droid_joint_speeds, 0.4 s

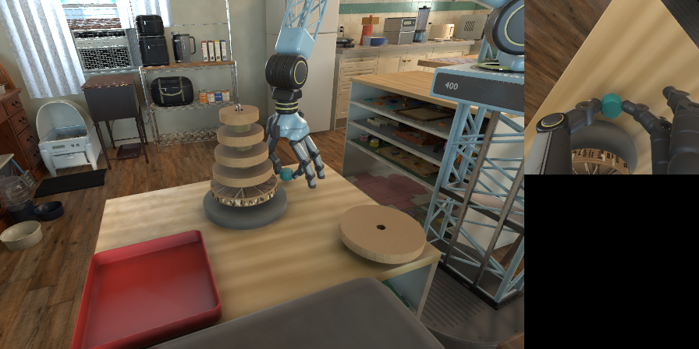R joints 49 51 36 116 -57 33 -96, 595 -202 40, -1 0 -100, -55 84 1, 32, tips 0 -29 175, 30 94 176, 0 27 177, -30 94 176. Torso joints 546. Base. Camera 962 481 431, -34 -82 -46, -91 40 -3

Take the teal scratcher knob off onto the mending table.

[-0.01, 0.01, -0.01, -0.01, 0.01, -0.01, -0.01, 0.88, 0.000, 0.000, 0.000, 0.000, 0.000, 0.000, 0.000, 0.000, 0.000, 0.000, 0.000, 0.000, 0.001, 0.000, 0.000, 0.000]
